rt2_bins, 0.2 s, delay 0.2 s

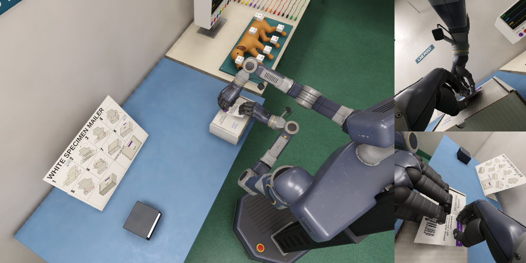R 571 63 897, 0 2 -100, -18 98 2, 19, tips 16 32 123, 21 66 124, 4 66 124, -13 70 121, -28 72 109. L 505 23 918, 69 40 -60, -53 -28 -80, 23, tips 17 -27 124, 20 -65 125, 4 -65 125, -13 -63 121, -27 -66 109. Base. Camera 44 566 1923, 42 -25 -88, -51 -86 0

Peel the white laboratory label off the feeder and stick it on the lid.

0 128 128 128 128 128 128 182 128 127 128 128 129 128 128 128 128 128 128 128 128 128 128 124 126 130 121 141 127 157 128 128 128 128 128 128 128 128 128 128 128 128 128 128 128 128 128 128
